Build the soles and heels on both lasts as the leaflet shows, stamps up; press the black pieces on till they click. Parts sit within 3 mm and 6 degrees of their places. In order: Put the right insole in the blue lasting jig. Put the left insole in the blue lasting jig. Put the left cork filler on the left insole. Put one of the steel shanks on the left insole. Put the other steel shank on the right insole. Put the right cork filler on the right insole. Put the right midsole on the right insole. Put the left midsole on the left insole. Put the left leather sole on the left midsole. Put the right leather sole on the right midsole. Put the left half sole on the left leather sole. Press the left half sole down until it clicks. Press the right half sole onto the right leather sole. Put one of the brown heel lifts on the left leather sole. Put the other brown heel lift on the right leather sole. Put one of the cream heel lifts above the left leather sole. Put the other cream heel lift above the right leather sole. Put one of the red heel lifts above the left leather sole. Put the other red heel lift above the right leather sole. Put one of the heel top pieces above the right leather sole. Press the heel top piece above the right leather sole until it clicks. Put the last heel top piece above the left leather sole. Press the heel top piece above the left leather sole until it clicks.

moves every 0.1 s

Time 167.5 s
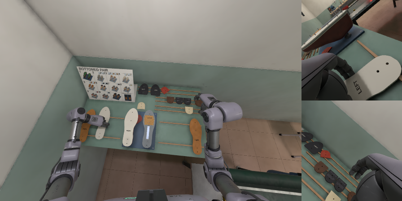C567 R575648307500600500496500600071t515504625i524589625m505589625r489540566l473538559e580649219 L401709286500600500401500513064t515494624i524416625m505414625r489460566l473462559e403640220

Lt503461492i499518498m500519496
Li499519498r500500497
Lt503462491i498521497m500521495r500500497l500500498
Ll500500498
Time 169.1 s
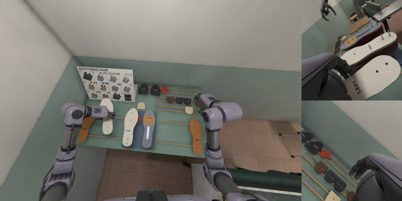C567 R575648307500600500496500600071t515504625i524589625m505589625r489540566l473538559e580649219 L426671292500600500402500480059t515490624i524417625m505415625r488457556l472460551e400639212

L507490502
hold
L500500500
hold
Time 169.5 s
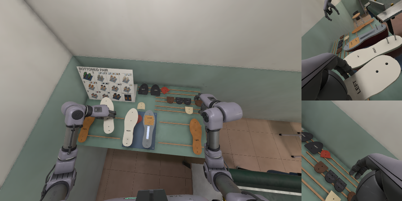C567 R575648307500600500496500600071t515504625i524589625m505589625r489540566l473538559e580649219 L428668293500600500403500478059t515490624i524417625m505415625r488457556l472460551e401640212

B499499499
B494495491
B484487477
B473478460
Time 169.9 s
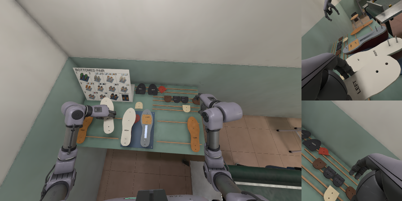C567 R575648307500600500496500600071t515504625i524589625m505589625r489540566l473538559e580649218 L427668293500600501403500478059t515490624i524417625m505415625r488457556l472460551e401640212

B463470446
B455465436
B451462431
B450462430
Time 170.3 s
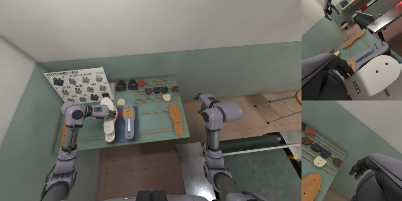C567 R575648307500600500496500600071t515504625i524589625m505589625r489540566l473538559e577649223 L428668293500600500403500478059t515490624i524417625m505415625r488457556l472460551e398640212

B454465435
B460470443
B469477455
B480485470
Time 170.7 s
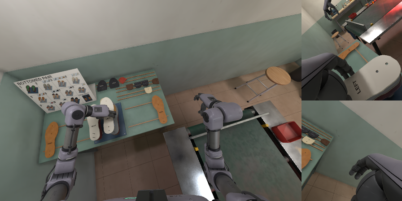C567 R575648307500600500496500600071t515504625i524589625m505589625r489540566l473538559e579649221 L428668292500600500403500478059t515490624i524417625m505415625r488457556l472460551e399640212

B491493487
hold
hold
hold
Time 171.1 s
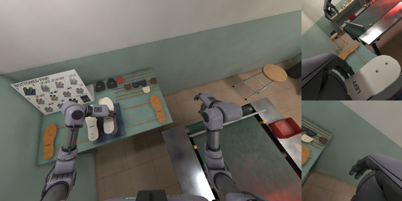C567 R575648307499600500496500600071t515504625i524589625m505589625r489540566l473538559e580649218 L427668293500600500403500478059t515490624i524417625m505415625r488457556l472460551e401640212

hold
Lt505462491
hold
hold
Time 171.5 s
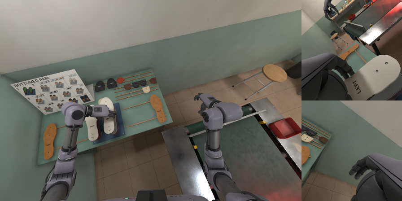C567 R575648307500600500496500600071t515504625i524589625m505589625r489540566l473538559e580649219 L428668293500600500403500478059t516490624i524417625m505415625r488457556l472460551e400640212

L500508499501499501500
L500516498503497501500
L500517497
L500513498
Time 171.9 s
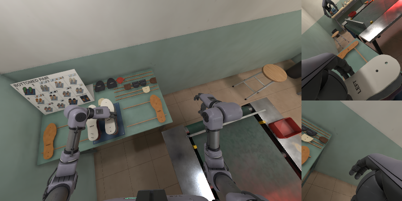C567 R575648307500600500496500600071t515504625i524589625m505589625r489540566l473538559e580649219 L427673292499600503403500475059t516490624i524417625m505415625r488457556l472460551e402641209

L500509500
L500509500
L500511500
L500512500
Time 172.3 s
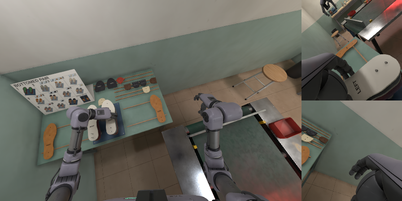C567 R575648307500600500496500600071t515504625i524589625m505589625r489540566l473538559e580649219 L427678292499600503403500475059t516490624i524417625m505415625r488457556l472460551e404642208

L500509500t502462491
L499506500500499501500
L500503500
L501502500500501500500
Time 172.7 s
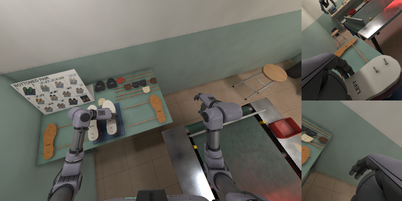C567 R575648307500600500496500600071t515504625i524589625m505589625r489540566l473538559e580649219 L427681292498600503403499475059t515490624i524417625m505415625r488457556l472460551e406643208

L501502500
L500503500501500500500
L500504500
L500505500500500500500
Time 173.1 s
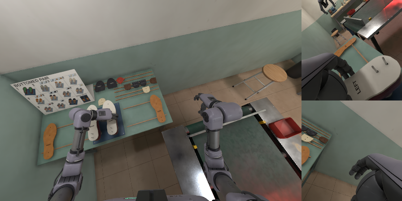C567 R575648307500600500496500600071t515504625i524589625m505589625r489540566l473538559e580649219 L427682292499600503403499475059t515490624i524417625m505415625r488457556l472460551e407643208

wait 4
L500500500
Lt502480498i499510500m500511499
Lt499500500i500501500m500501500
Lt500501500i500499500m500499500
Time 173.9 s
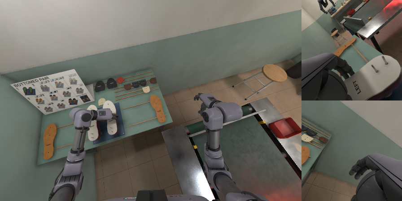C567 R575648307500600500496500600071t515504625i524589625m505589625r489540566l473538559e580649219 L427683292499600503403499475061t515491625i524416626m505415626r488457556l472460551e407644208

hold
Lt500499500i500499500m500499500
Lt501500500i500499500m500499500
Lt500504500i500495500m500495500
Lt500508500i501492500m500492500r500502504l500501504
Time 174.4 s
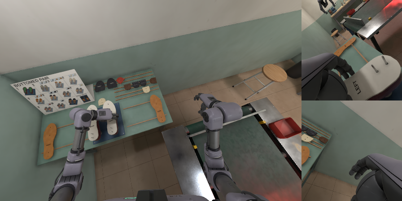C567 R575648307500600500496500600071t515504625i524589625m505589625r489540566l473538559e580649219 L427683292499600503403499475069t515495624i524412625m505410625r488457556l472460551e407644208

Li501492500m500492500r500501505l501503505
Lt500503500i500497500m500497500r500501505l501502506
L500497500r500501505l500501505
L500493500m500502500r500501505
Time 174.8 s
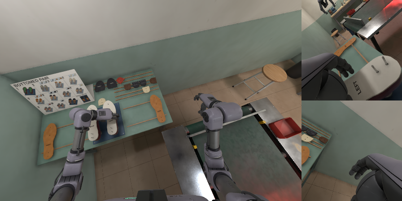C567 R575648307500600500496500600071t515504625i524589625m505589625r489540566l473538559e580649219 L427682292499600503403499475079t515500624i525407625m505405625r488459562l473462557e407644208

L500484500t500499500m500502500r500501504l500500502
L500475500m500502500
L500472500r500501501
L500476500
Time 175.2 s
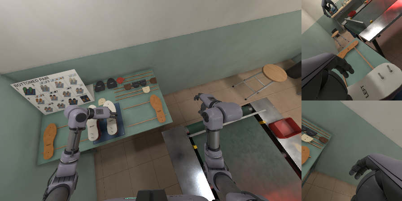C567 R575648307500600500496500600071t515504625i524589625m505589625r489540566l473538559e580649219 L427672292498600503403499475077t515499624i525407625m505407625r489460566l473462559e402641209

L500485500
L500493500
hold
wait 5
L499500500
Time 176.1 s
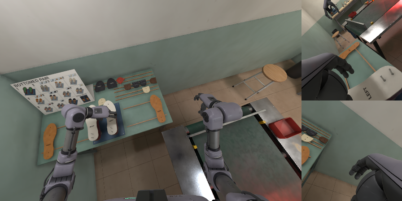C567 R575648307500600500496500600071t515504625i524589625m505589625r489540566l473538559e580649219 L427669292499600503403499475077t515499624i525407625m505407626r489460566l473462559e400639209

hold
hold
hold
hold
B498493497
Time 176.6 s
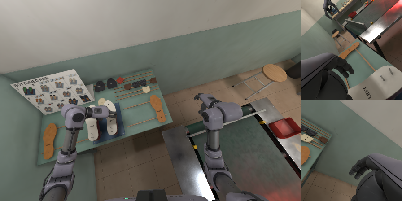C567 R575648307500600500496500600071t515504625i524589625m505589625r489540566l473538559e580649219 L427669292499600503403499475077t515499624i525407625m505407626r489460566l473462559e400639209

B494481492
B489466487
B484454482
B481446479
